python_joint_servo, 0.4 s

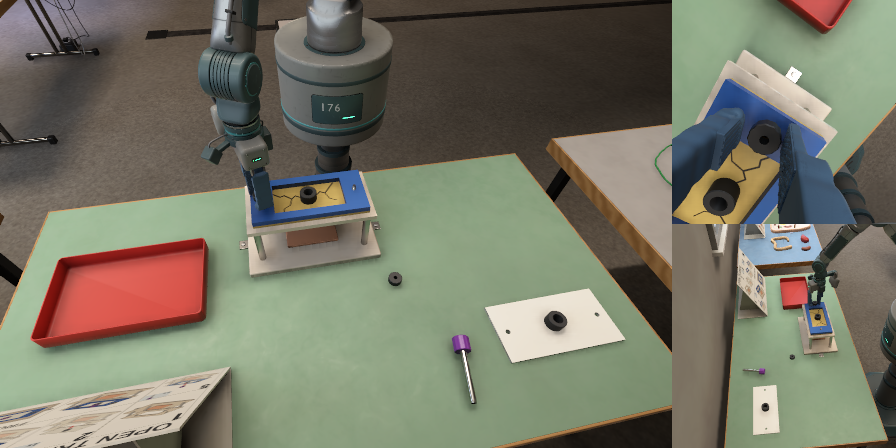R joints 22 40 107 0 32 -135, 525 -197 161, 1 0 -100, -92 -40 -1, 38. Torso joints 251. Base. Camera 1069 -74 695, -64 5 -77, 7 100 1
arm.servo_j([0.379, 0.693, 1.874, 0.001, 0.562, -2.359])
arm.gripper.move(0.038)
torso.move(0.251)
base.move(0.000, 0.000, 0.000)

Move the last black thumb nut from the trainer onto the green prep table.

arm.servo_j([0.350, 0.688, 1.887, 0.000, 0.558, -1.339])
